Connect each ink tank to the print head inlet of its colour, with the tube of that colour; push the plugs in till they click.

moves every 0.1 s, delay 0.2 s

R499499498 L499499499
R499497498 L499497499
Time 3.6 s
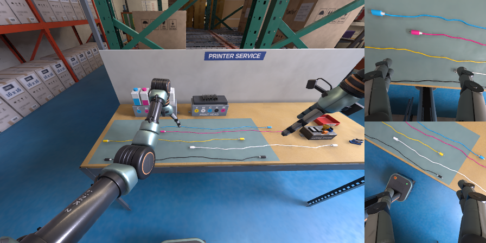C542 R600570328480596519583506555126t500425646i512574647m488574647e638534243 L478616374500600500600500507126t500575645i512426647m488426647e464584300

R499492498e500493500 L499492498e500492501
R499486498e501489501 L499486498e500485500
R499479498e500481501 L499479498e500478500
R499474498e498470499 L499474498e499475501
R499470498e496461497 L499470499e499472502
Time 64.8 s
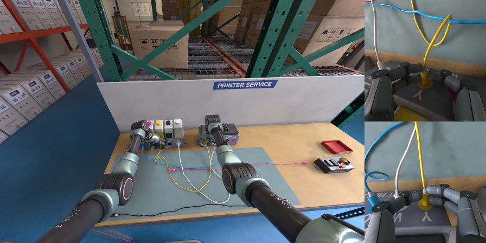C542 R542668380500600506400500494010t500486629i512512630m488514630e551606297 L465668374536593511407536500013t500515629i512486630m488485630e445608288

R501489494 L500487494
R505482487500501500500m500499500 L499482486499498501500t500499500i500501500
R510478477500504500500t500501500 L498479475499496501500t500499500
R521483475500509500500 L494484473498491502500
R532492479500515500500 L490492477497485503500
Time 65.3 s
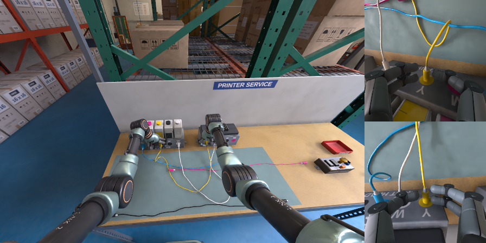C542 R543664378500600506400500494020t500481629i512518631m488517631e552609294 L465664372535593511407536499024t500521629i512480631m488480631e445611285

R539499485500518499500 L487499483496481503500
R541501487500519499500 L486501484496480503500
R540501487500519500500 L486501485497481503500
R540500486501519500500 L486500483496481504500
R540499485501519499500 L486500483496481504500
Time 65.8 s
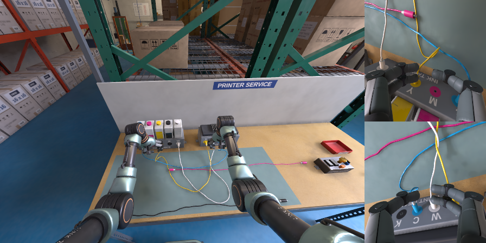C542 R559660369502600507402501520018t500482629i512517631m488517630e561617286 L460660362528595515409531473023t500520629i512481631m488480631e446620275

R541500485500519499500 L486500483496481504500
R539501487500519499500 L486500484497481503500
R539500487500519499500 L486500485497481503500
R538500487501519500500 L486500485496481504500
R538500487501519500500 L486501485496480504500
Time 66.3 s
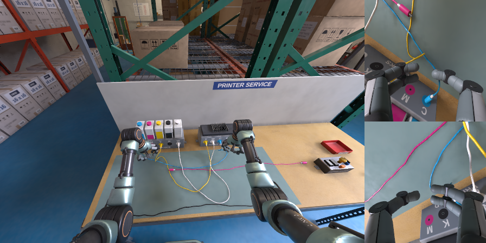C542 R580661362505600506415501552018t500482629i512517631m488517630e577619280 L452661354516597516422523441023t500520629i512481631m488480631e446624267

R540500486500519499500 L486500484496480504500
R542500485500519499500 L485500483497481503500
R542500485501519499500 L484500483497481503500
R542500485501519499500 L484501483496481504500
R541500486501518500500 L484500484496481504500
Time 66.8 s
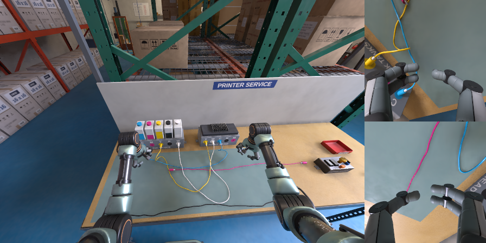C542 R601662355508600505437501578018t500482629i512517631m488517630e593617274 L444661346505599514447514417023t500520629i512481631m488480631e446627262

R541500486501519500500 L484501484496481504500
R540500486500519499500 L484501484496481503500
R540499486500519499500 L485500484497481503500
R541499486501519499500 L484501484497480504500
R539500485501519499500 L485501484496481504500
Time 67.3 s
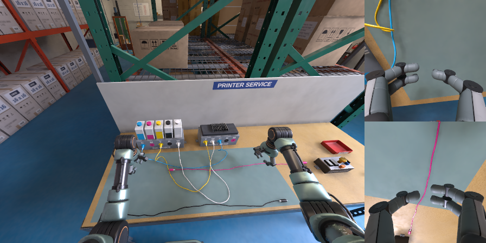C542 R623662348510599503467501594018t500482629i512517631m488517630e607611268 L436662338495600507477505403023t500520629i512481631m488480631e444628258

R528500489500513499500 L489500489497486502500
R512499495500506500500 L494499494
R501498499
hold
hold
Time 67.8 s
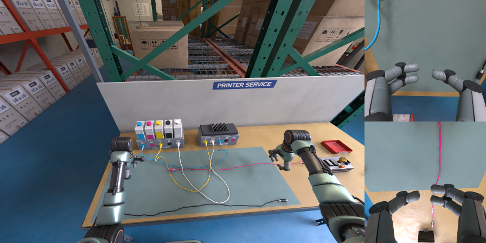C542 R639663343511599500493500600018t500482629i512517631m488517630e615605265 L430662332489599500504500400023t500520629i512481631m488480631e441629256

hold
B500499500
B501491500
B502478500
L502499500500500501500 B504464501
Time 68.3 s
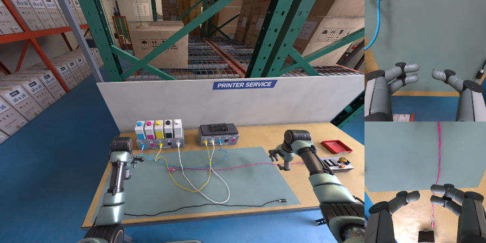C542 R639662343511599500493500600018t500482629i512517631m488517630e615605265 L430662332489599500504500400023t500520629i512481631m488480631e441629256

B505452501
B507444501
B507437501
L500499499 B507436501
B507438501
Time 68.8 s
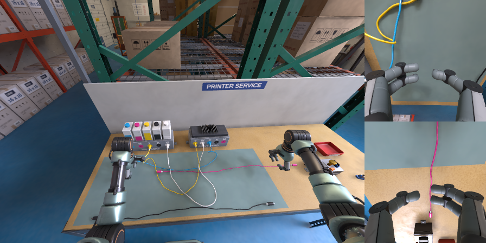C542 R639663343511599501493500600018t500482629i512517631m488517630e612605264 L431662332489599500504500400023t500520629i512481631m488480631e439629256

B507441501
B506450501
B504460500
B503472500
B501486500
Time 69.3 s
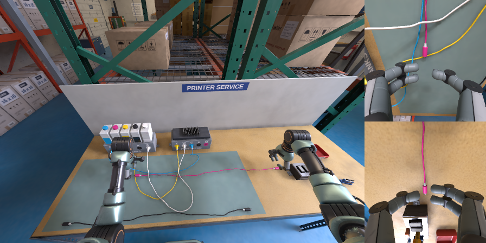C542 R638663343511599500493500600018t500482629i512517631m488517630e612605264 L429662332488599500504500400023t500520629i512481631m488480631e438629256

hold
hold
hold
hold
hold
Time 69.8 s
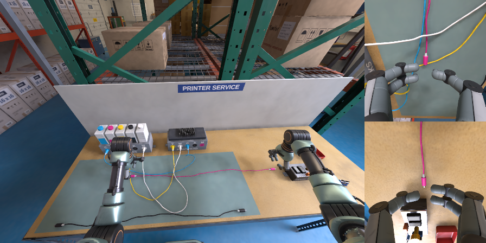C542 R639662343512599501493500600018t500482629i512517631m488517630e616605265 L430663332489599500504500400023t500520629i512481631m488480631e442629256

hold
hold
hold
hold
hold
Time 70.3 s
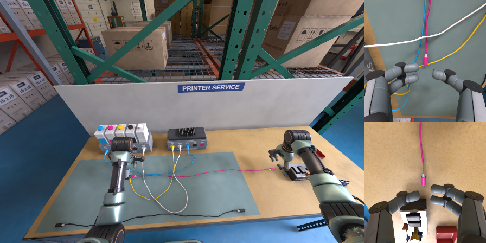C542 R639663343511599500493500600018t500482629i512517631m488517630e615605265 L430662332489599500504500400023t500520629i512481631m488480631e441629256

R499511498t500498500i500502500m500503500 L499512498
R498523497500501500500 L499524497
R496529496 L498530495
R497527497500501499500m500501500 L497529495
R497523498 L498524497
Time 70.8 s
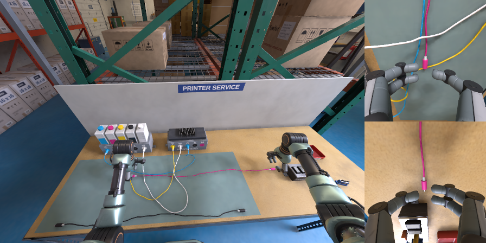C542 R638669343511599500493501600022t500480629i512519631m488519630e613606265 L430669331489599499504500400023t500520629i512481631m488480631e441630255

R498517499 L499518498
R499511499 L500512499
R500508499 L499508499
R499504499 L499504501
L499502502
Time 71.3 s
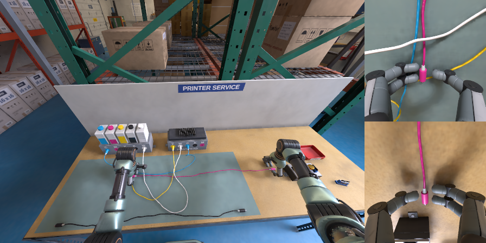C542 R638679342512599500494501600022t500480629i512519631m488519631e609610266 L430679330489599499504500400023t500520629i512481631m488480631e441631252

Li500499500
R499499499 Li500498501
L499500500
Li500497502
Rt500505500i500497501m500496500 Lt500496500i500502502m500504500
R500499499i500496501m500495500 Lt500495500i500504501m500505500
Rt500505500m500495500 L500500500t500495500m500505500
